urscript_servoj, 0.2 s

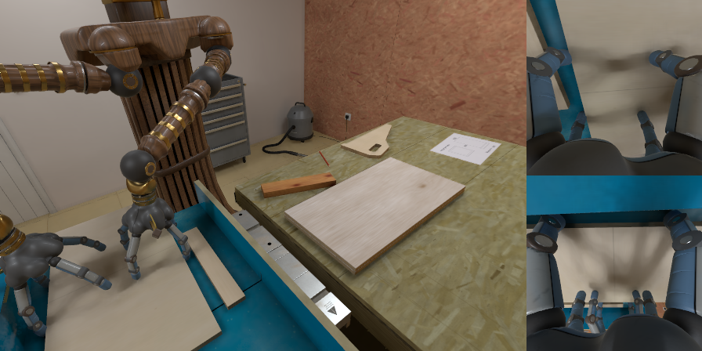R joints 94 105 -123 94 126 -55 -138, 457 -703 58, 10 28 -96, -46 86 21, 195, tips 0 -113 177, 115 -3 177, 0 109 179, -110 0 179. L joints -44 91 -126 35 -54 65 9, 517 -506 45, -4 -12 -99, 46 -88 9, 166, tips 0 90 179, 97 -5 177, 6 -95 178, -89 0 179. Torso joints 338. Camera 1161 -707 629, -57 63 -52, 77 64 -7
servoj([1.6365, 1.8337, -2.1550, 1.6337, 2.2009, -0.9666, -2.4012]) # right
rq_move(0) # right
set_thumb([0.000, -0.113, 0.177]) # right
set_index([0.115, -0.003, 0.177]) # right
set_middle([0.000, 0.109, 0.179]) # right
set_ring([-0.110, 0.000, 0.179]) # right
servoj([-0.7709, 1.5903, -2.1987, 0.6078, -0.9424, 1.1347, 0.1586]) # left
rq_move(39) # left
set_thumb([0.000, 0.090, 0.179]) # left
set_index([0.097, -0.005, 0.177]) # left
set_middle([0.006, -0.095, 0.178]) # left
set_ring([-0.089, 0.000, 0.179]) # left
set_torso([0.338])

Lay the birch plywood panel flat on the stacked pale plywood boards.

servoj([1.6404, 1.8112, -2.1393, 1.6336, 2.2310, -0.9843, -2.4211]) # right
rq_move(10) # right
set_thumb([0.000, -0.087, 0.184]) # right
set_index([0.088, 0.015, 0.184]) # right
servoj([-0.7570, 1.5898, -2.1835, 0.6467, -0.9349, 1.0776, 0.1631]) # left
rq_move(58) # left
set_index([0.064, 0.011, 0.179]) # left
set_middle([-0.014, -0.074, 0.180]) # left
set_ring([-0.090, 0.000, 0.179]) # left
